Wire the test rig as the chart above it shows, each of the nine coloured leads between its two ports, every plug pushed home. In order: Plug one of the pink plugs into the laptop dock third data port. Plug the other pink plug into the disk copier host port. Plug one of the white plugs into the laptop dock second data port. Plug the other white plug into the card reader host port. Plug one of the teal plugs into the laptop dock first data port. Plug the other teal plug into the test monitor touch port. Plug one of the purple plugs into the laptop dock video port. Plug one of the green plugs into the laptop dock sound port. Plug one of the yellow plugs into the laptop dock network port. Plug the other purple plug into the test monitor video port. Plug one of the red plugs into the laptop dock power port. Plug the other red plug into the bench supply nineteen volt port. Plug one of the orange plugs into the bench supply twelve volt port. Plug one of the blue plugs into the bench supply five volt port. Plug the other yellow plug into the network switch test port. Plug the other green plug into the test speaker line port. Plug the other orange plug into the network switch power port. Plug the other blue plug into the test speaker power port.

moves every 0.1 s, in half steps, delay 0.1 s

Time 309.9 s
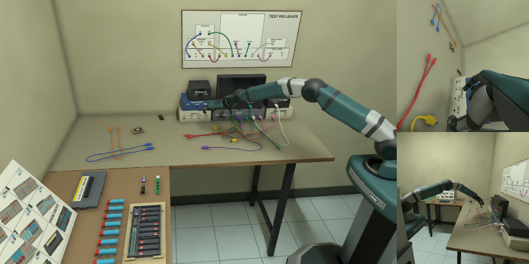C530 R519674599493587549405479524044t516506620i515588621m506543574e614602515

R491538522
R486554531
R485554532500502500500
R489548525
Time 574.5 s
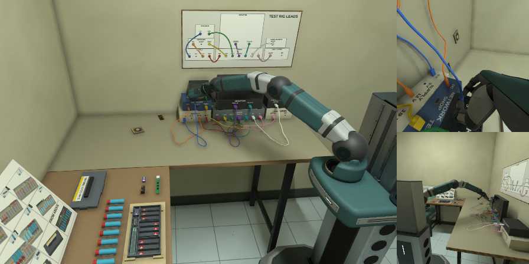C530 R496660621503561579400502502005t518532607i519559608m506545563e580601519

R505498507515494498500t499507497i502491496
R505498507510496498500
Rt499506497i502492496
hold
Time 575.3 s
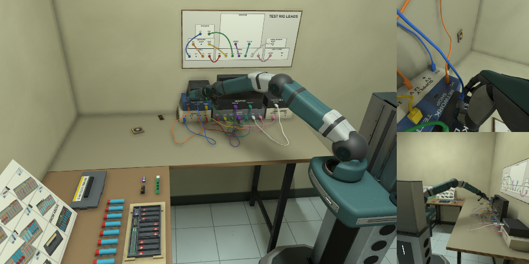C530 R496659622500551586400504498005t518533606i519560608m506545563e581599518

Rt500510495i502487493
R502500507
R501500511
R501502511m500500499
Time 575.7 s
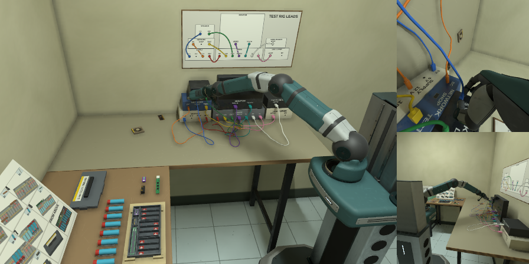C530 R496659622500551586400504498004t518533606i520559608m506545563e581599518

hold
hold
hold
hold
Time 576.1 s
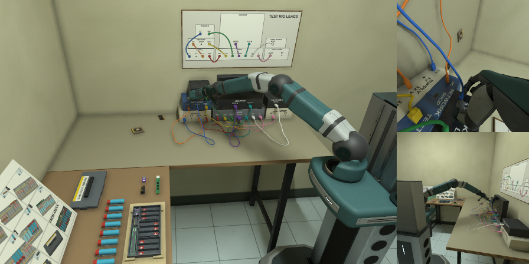C530 R496659622500551586400504498004t519533606i521559608m506545563e581599518

R501502508500500500500
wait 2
R499502504
R500502503497500500500t500506498i500493497
R497500503490502496500t500501500i500499500
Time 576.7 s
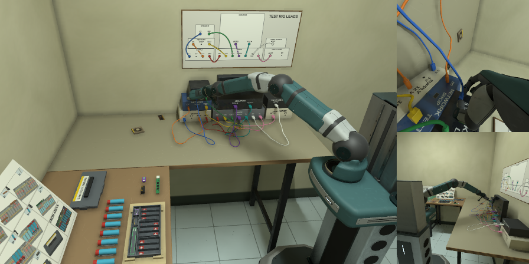C530 R496659622500551586400504498004t519533606i521559608m506545562e581599518

R497500503486504495500t500498500i500502500
R500500503483504495500t500496501i500504500
R500500503486504495500t499496501
Rt499497500
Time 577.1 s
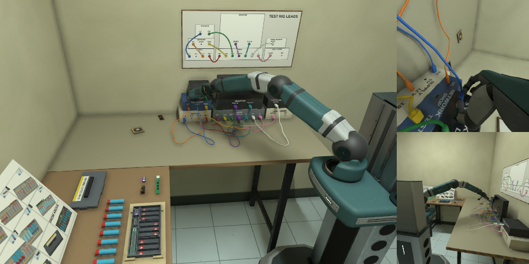C530 R496659623503558581400506500007t519531606i521561608m506545562e580601519

Rt499500499i499502500m500499503
Ri498502500m500498507
Ri498501500m500498508
Rm500499507
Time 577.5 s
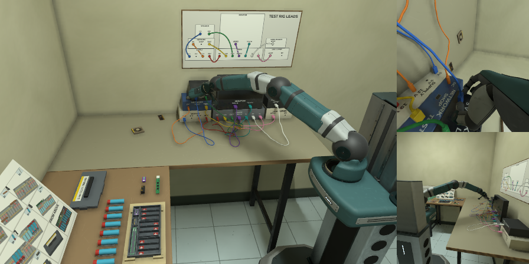C530 R496659623505561579400507500010t518529606i520564608m506544565e580602519

Rt500500501i499500500m500500505
R500498497
Rm500501502
hold
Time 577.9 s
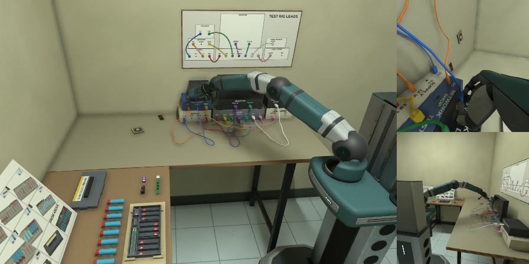C530 R496659622504561579400507500010t518529606i518565608m506543573e580602519

hold
R499504492
R500508482500498500500
R501510474
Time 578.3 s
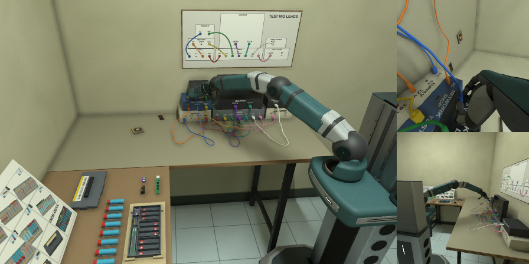C530 R496659622504561579400507500010t518529607i518565608m506544574e580601519

R501508477500498500500
R502506486
hold
hold
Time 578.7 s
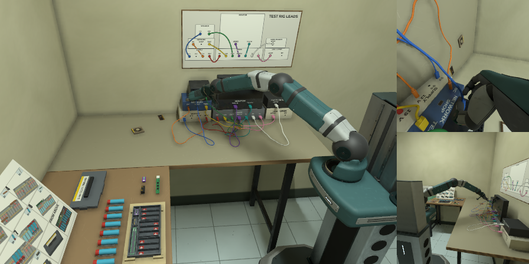C530 R496661617503561579400507499010t518529607i518565608m506544574e580597517

R500498500t500505500i500495500
hold
Ri500495500
Ri501496500
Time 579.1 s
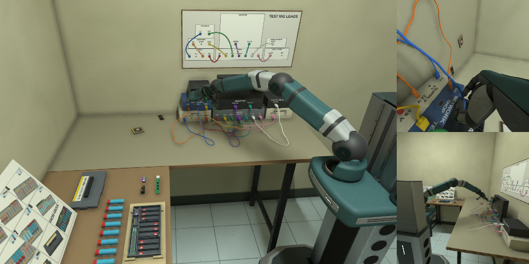C530 R496661617503561579400507499004t518533607i518561608m506544574e580597517

hold
Rt500501500i500498500
Rt500498499i500499499
Rt500501498i500496498m500500499
Rt500502500i500499500m500500501
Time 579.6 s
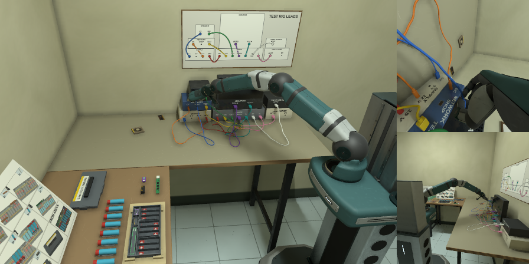C530 R496661617503561579400507499002t518534606i519558608m506544574e580597517

R503498505t500502499i500498499m500499500
R505496512500502500500t501505498i501496498m500500497
R505498515t500501500i500501500m500500501
R504498514500502500500m500500501
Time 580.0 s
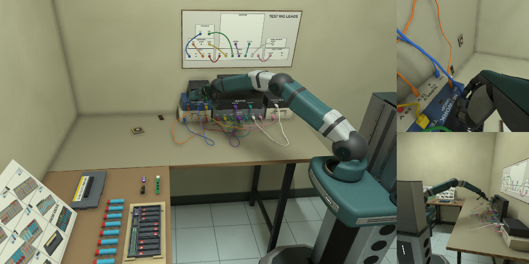C530 R497661618504561579400507499000t518537605i519555606m506543572e580598517

R504498514t499500502i499503502m500500502
Rt499499501i499502502
R505502510t500501500i500499501m500500499
Rt500503498i500497499m500500497
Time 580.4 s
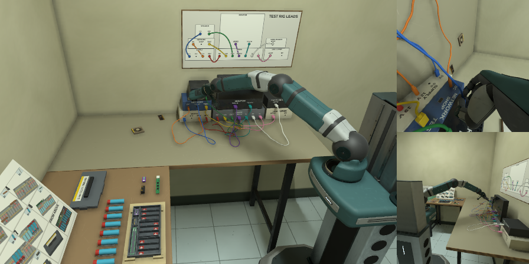C530 R497661619504561579400507500000t518537606i519557606m506543574e580599518

Rt500503499
R500500506i500498500m500500497
R500500500m500500497
R498500496t500502499
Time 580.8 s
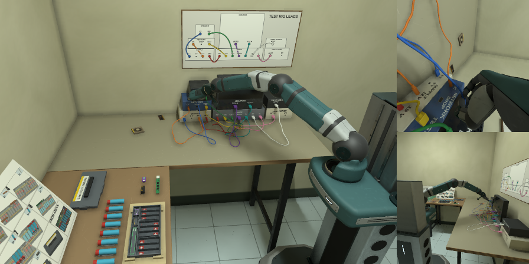C530 R497661619504561579400507500000t518537606i519556606m506543571e581599518

R498502496500500500500t500498500i500502501m500500501
Rt500494501i499507501m500499503
Rt500492502i499509501m500499504
Rt500492502m500500502
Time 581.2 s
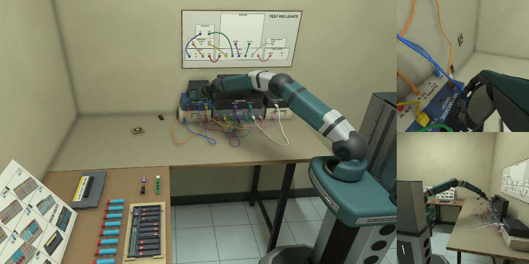C530 R497661619504561579400507499003t518534606i518560607m506543571e581598517

R499498499500500500500t499496500m500501502
Rt500498499
R500500500
R500492497
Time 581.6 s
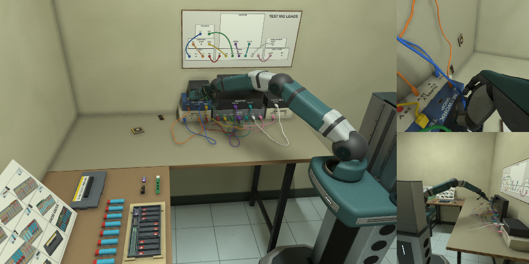C530 R497661619504561579400507499011t517528607i518565608m506544574e580598517

R498472490499500501500
R501456469492504503500t499496500i499505500
R514460435474512509500
R528468405458522514500t499496500
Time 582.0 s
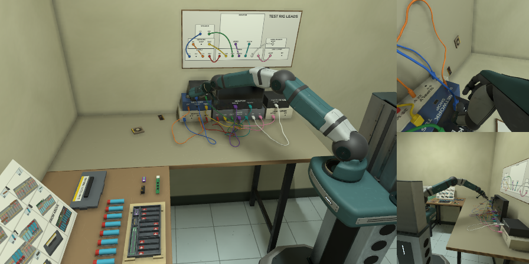C530 R497655614504565576400505501014t517526606i517568608m506544574e581594515

R537476391451530516500
R537480394451532516500t500499500
R530486412458528511500
R522492436471520506500
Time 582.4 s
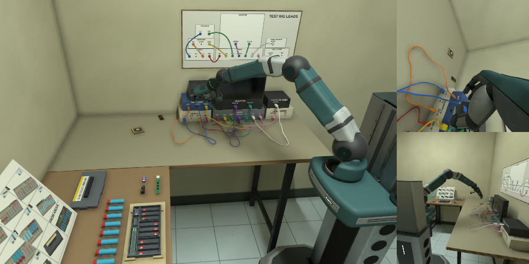C530 R504651592507586551402497520018t517524606i517570608m506544574e587577505

R511496467483512501500
hold
hold
R499502499500500500500
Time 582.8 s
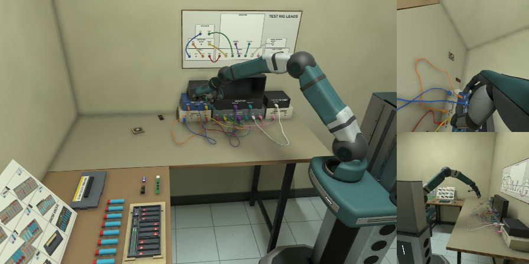C530 R506650586509591541404497527018t517524606i517570608m506544574e590572502

hold
B498500500
B491500500
B480500500
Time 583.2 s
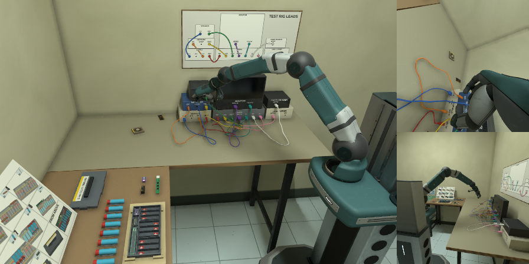C530 R506651586509591541404497527018t517524606i517570608m506544574e590572502

R504498501 B468500500
B456500500
B447500500
B440500500
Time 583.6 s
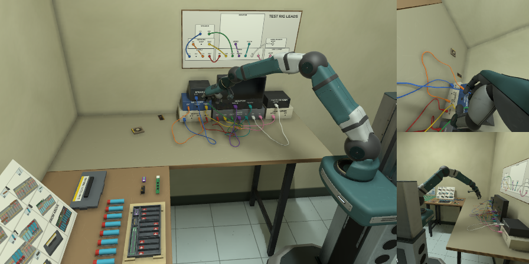C530 R521651588509591541404497527018t517524606i517570608m506544574e602572503

B434500500
B431500500
B431500500
B432500499
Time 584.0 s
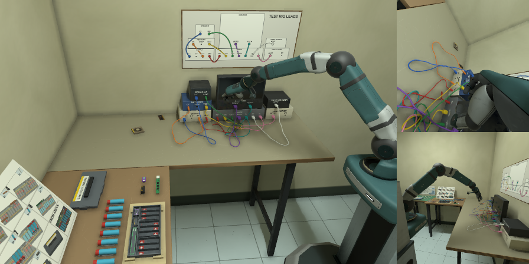C530 R548651590509591541404497527018t517524606i517570608m506544574e628572506

B436500499
B443500500
B451500500
B461500500
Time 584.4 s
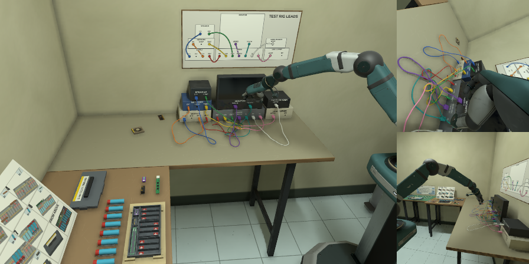C530 R573650593509591541404497527018t517524606i517570608m506544574e654572508

B472500500
B485500500
hold
hold
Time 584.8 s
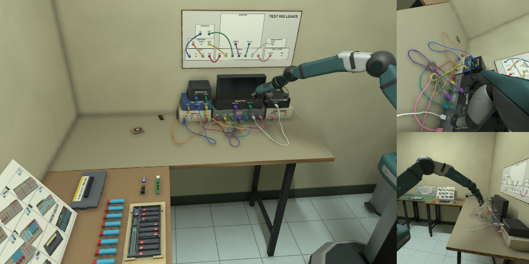C530 R583650594509591541404497527018t517524606i517570608m506544574e667572510

hold
hold
hold
Rt513507503i500507503m499500506
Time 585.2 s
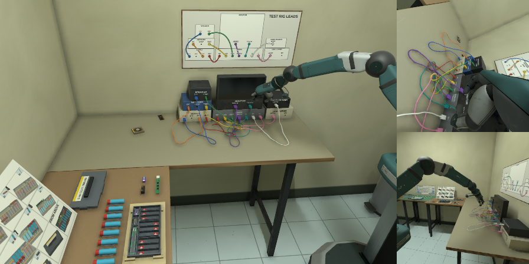C530 R583651594509591541404497527018t517524606i517570608m506544574e667572510

Rt536524501i500531509m498510532
Rt548543490i504556501m497553551
Rt538557475i507558490m498597530
Rt509559466i508542481m500599496
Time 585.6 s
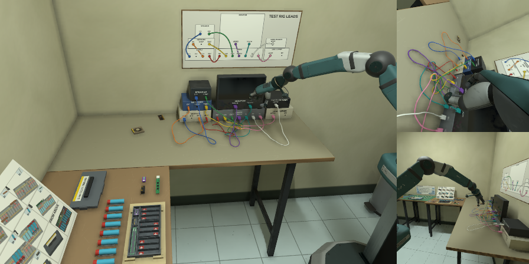C530 R583651594509591541404497527024t559551606i518612616m504568619e666572510

Rt492543472i507520486
Rt489522485i504504496m501515491
Rt493506498i503495504m500493506
Rt495493510i502488511m500450522
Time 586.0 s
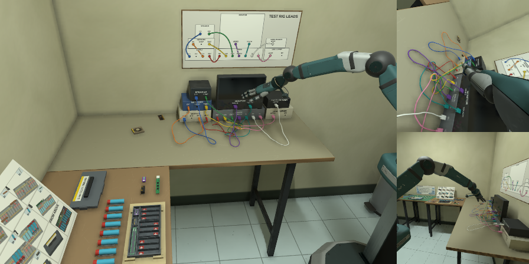C530 R583651594509591541404497527027t560602574i526640600m504648607e666572510

Rt489485517i502477517m501406498
Rt479480517i502480514m501405457
Rt478483510i501481511m500440441
Rt484490506m500482458
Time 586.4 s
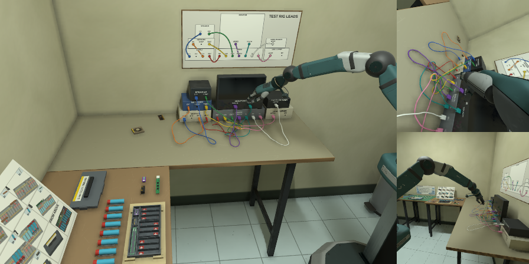C530 R583651594509591541404497527000t544586593i529618617m505545595e666572510

Rt493495501i500494503
Rt498497501m500500493
R501504501503498500500t500498499m500501495
R512522508511494499500
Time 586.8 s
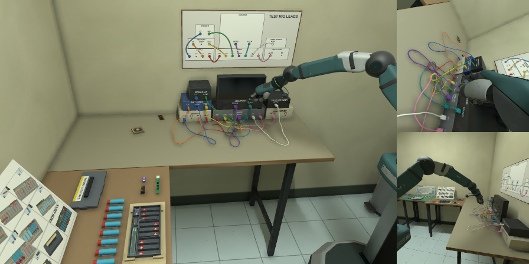C530 R583651594509591542404497527000t533579595i529610621m505539567e666572510

R524546518524488497500
R539572529538480496500
R546588535548478494500
R544592541546482493500
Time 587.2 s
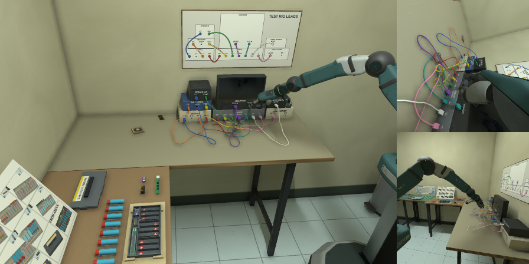C530 R588661599506580559401495516000t533578594i529610621m505540564e667573511

R534586546539486492500
R520578550525494493500
R509568550514500496500
R499558550
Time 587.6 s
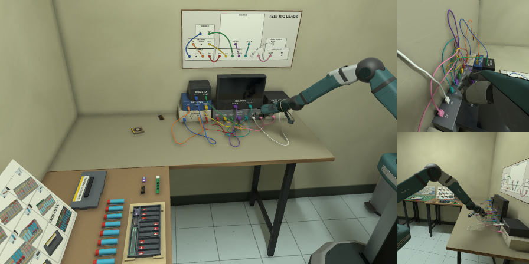C530 R594678609504564577400497507000t533578594i529610621m505540564e665581519

R494554549503504500500
R493544544
R494536537500502500500
R495526530500502500500
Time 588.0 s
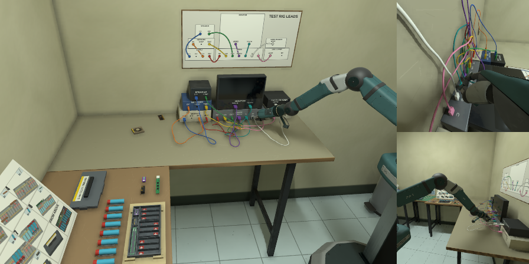C530 R593688619506563578400498509000t533578594i529610621m505540564e662593526

R496520523
R497510513
R499502504
hold
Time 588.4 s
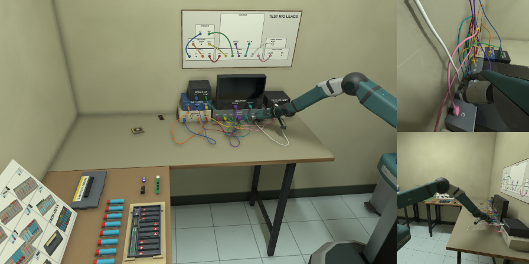C530 R593691623507563577401498510000t533578594i529610621m505540564e661599529

hold
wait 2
R499498504
R498498511500502500500
R498498511
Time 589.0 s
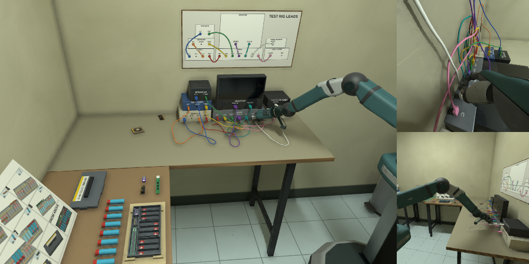C530 R593691624507563578401498511000t533578594i529610621m505540564e661600529

R498500509
R496498507
R499500510
hold
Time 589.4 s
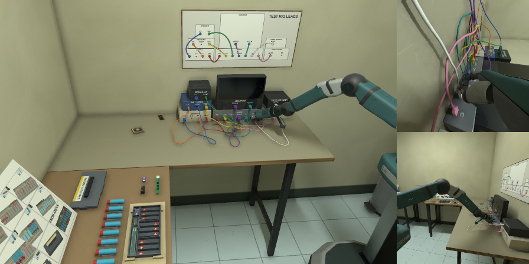C530 R592691625507563577401498511000t533578594i531609621m505540564e660601530

R503500508i497501500
hold
Ri496501500
hold
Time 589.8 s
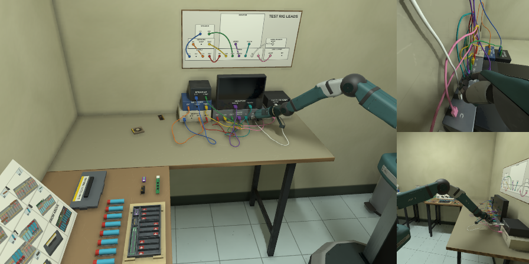C530 R591691625507563577401498510000t533578594i531609622m505540564e660601529

hold
R509500511i496501499
R511500512
R511500512i495501499
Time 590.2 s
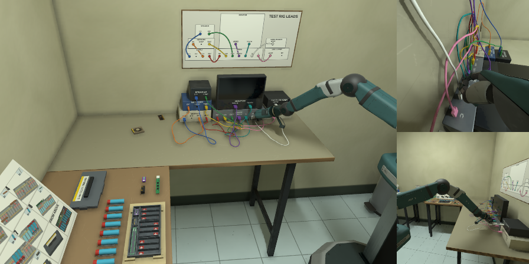C530 R592691625507563577401498510000t533578594i530610621m505540564e660601529

R511500512
Ri495499501
hold
hold
R512500513500504503500
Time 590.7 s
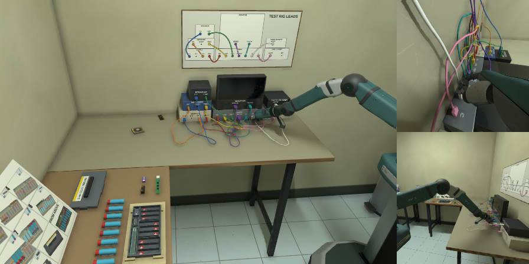C530 R592691625507563577401498510000t533578594i529611621m505540564e660601529

hold
R515498513
hold
Ri496498501
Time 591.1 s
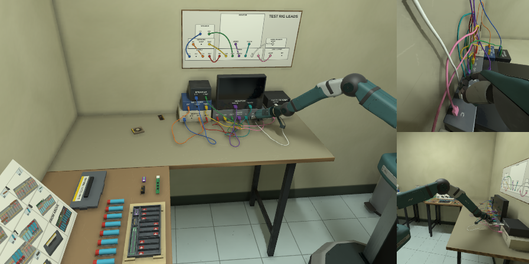C530 R592691625507563577401498511000t533578594i529611621m505540564e660601530

R511500512
Ri496497501
hold
hold
R505498507
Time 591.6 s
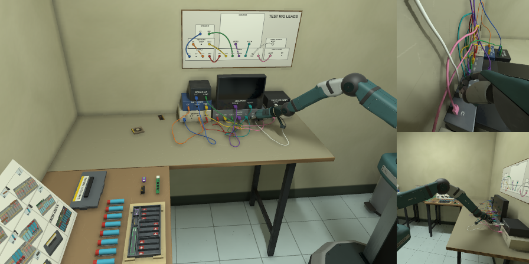C530 R593691625507563577401497511000t533578594i528611621m505540564e661600530

R501498501500500500500
R505494488i497497501
R510486474500498500500
R516472455i502501500
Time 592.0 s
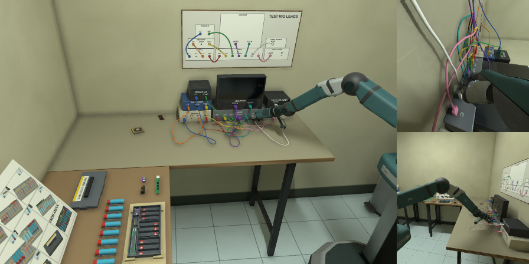C530 R593690623507563577401497511000t533578594i525608622m505540564e661599529

R521456446500498500500i503502499
R522436450500498500500i503502499
R519422466
R512422495i501501500
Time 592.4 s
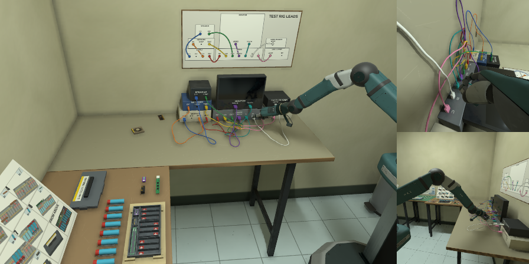C530 R596680613505563578400497509000t533578594i528609621m505540564e664587523

R507434522500504500500
R501470544
R496502550499504499500
R494518543499504499500
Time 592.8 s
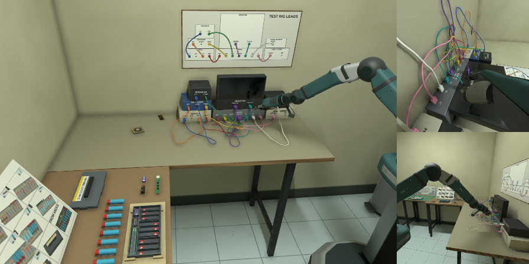C530 R597670618507563578401497511000t533578594i529610621m505540564e667581520

R495514530
R498506514
R499502504
hold
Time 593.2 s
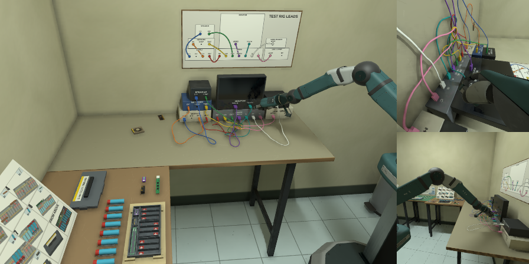C530 R597672623508563577401498512000t533578594i529610621m505540564e666586524

hold
R498500506
R498502511
R501502511500502500500
R503500508
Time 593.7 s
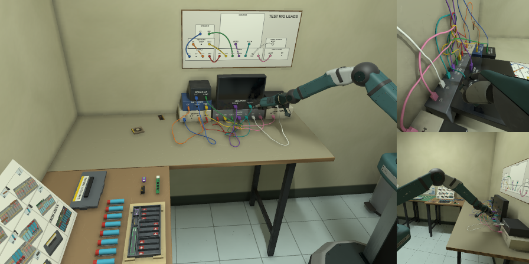C530 R596673625508563577401498512000t533578594i529610621m505540564e665587525

R505498510
R506500511
hold
hold
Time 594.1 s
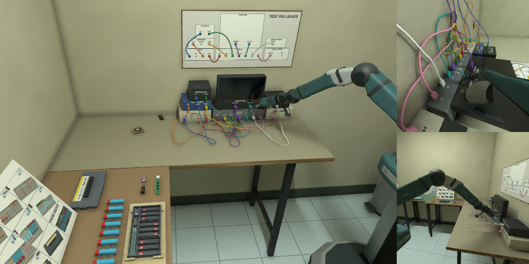C530 R597673625508563577401498513000t533578594i531610621m505540564e665588525

R506498508i497499500
R508496509
R509494511i496499500
hold
R506496511500502503500
